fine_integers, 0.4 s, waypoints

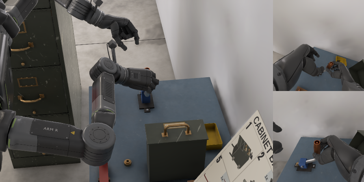R 556 104 170, 28 55 -79, 94 -31 12, 17, tips 24 34 123, 24 67 126, 4 65 124, -12 57 122, -28 59 109. L 513 178 289, 37 -59 -72, -85 -53 0, 25, tips 15 -19 124, 15 -74 125, 7 -43 74, -10 -40 66, -22 -39 59. Base. Camera 355 -1179 1185, 10 77 -63, 99 -15 -3
55562,10368,16997,-21812,-16419,-8457,1703,2368,3387,12262,2374,6691,12639,372,6489,12447,-1238,5721,12184,-2775,5901,10949,51330,17802,28940,22833,-12696,9255,2454,1512,-1899,12397,1497,-7407,12508,665,-4299,7399,-973,-4025,6561,-2173,-3935,5926,0,0,0

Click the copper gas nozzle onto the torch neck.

55987,10381,17318,-21760,-15751,-7370,2340,2365,3015,12227,2378,7030,12628,387,6800,12457,-1239,6204,12182,-2777,6384,10950,51559,17801,28888,22835,-12692,9235,2391,1523,-1907,12399,1471,-7461,12468,665,-4303,7413,-974,-4026,6570,-2135,-3943,5872,0,-10,-1
